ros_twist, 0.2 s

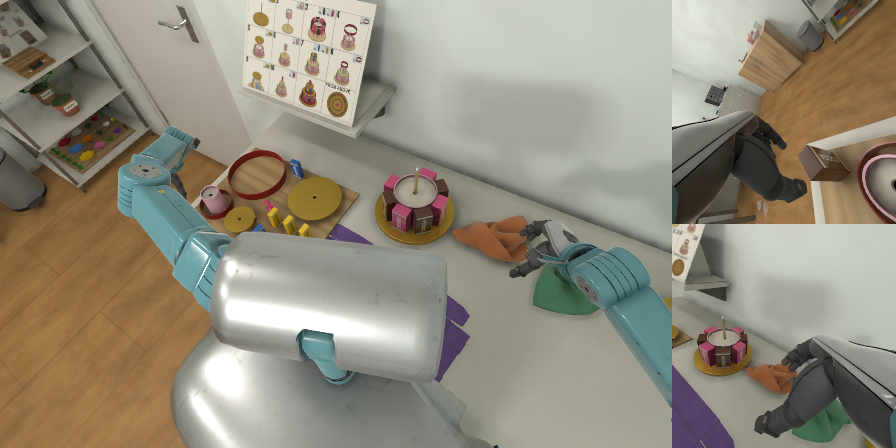R 480 -79 293, -10 42 -90, 97 23 0, 81, tips 15 -2 124, 21 95 126, 4 95 125. L 145 803 141, -19 -17 -97, 62 -78 2, 35, tips 15 -12 124, 15 -81 125, 6 -44 74. Base. Camera 12 -109 990, 35 44 -83, 65 -75 -12

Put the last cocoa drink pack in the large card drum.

right_twist: {linear: {x: 0.000, y: 0.000, z: 0.000}, angular: {x: 0.00, y: 0.00, z: 0.00}}
right_gripper: {position: 0.082}
right_thumb: {thumb_x: 0.000, thumb_y: 0.000, thumb_z: 0.000}
right_index: {index_x: 0.000, index_y: 0.000, index_z: 0.000}
right_middle: {middle_x: 0.000, middle_y: 0.000, middle_z: 0.000}
left_twist: {linear: {x: -0.006, y: 0.010, z: -0.048}, angular: {x: 0.00, y: 0.00, z: 0.00}}
left_gripper: {position: 0.035}
left_thumb: {thumb_x: 0.000, thumb_y: 0.000, thumb_z: 0.000}
left_index: {index_x: 0.000, index_y: 0.000, index_z: 0.000}
left_middle: {middle_x: 0.000, middle_y: 0.000, middle_z: 0.000}
cmd_vel: {linear: {x: 0.000, y: 0.000}, angular: {z: 0.00}}
